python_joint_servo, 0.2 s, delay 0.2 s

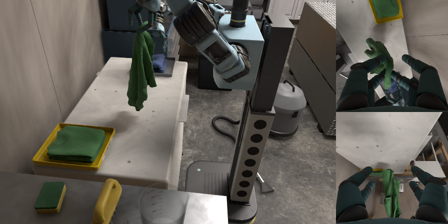R joints 96 76 -92 111 -49 69 28, 431 -192 201, 0 71 -71, -100 0 0, 79, tips 19 -48 131, 19 47 131, -19 47 131, -19 -48 131. L joints 144 37 -98 101 -66 95 47, 434 117 419, 42 0 -91, 87 -29 40, 31, tips 19 28 131, 19 -19 131, -19 -13 132, -19 1 125. Torso joints 695. Base. Camera 193 1132 764, 10 -80 -59, -99 -13 1
right.servo_j([1.673, 1.328, -1.606, 1.929, -0.850, 1.201, 0.482])
right.gripper.move(0.079)
right.move_thumb(0.019, -0.048, 0.131)
right.move_index(0.019, 0.047, 0.131)
right.move_middle(-0.019, 0.047, 0.131)
right.move_ring(-0.019, -0.048, 0.131)
left.servo_j([2.507, 0.642, -1.710, 1.771, -1.146, 1.657, 0.828])
left.gripper.move(0.031)
left.move_thumb(0.019, 0.028, 0.131)
left.move_index(0.019, -0.019, 0.131)
left.move_middle(-0.019, -0.013, 0.132)
left.move_ring(-0.019, 0.001, 0.125)
torso.move(0.695)
base.move(0.000, 0.000, 0.000)

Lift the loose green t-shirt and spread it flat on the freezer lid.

right.gripper.move(0.080)
right.move_index(0.019, 0.048, 0.131)
right.move_middle(-0.019, 0.048, 0.131)
left.servo_j([2.524, 0.631, -1.724, 1.772, -1.135, 1.644, 1.045])
left.gripper.move(0.032)
left.move_index(0.019, -0.020, 0.130)
left.move_middle(-0.019, 0.001, 0.126)
left.move_ring(-0.019, -0.004, 0.121)
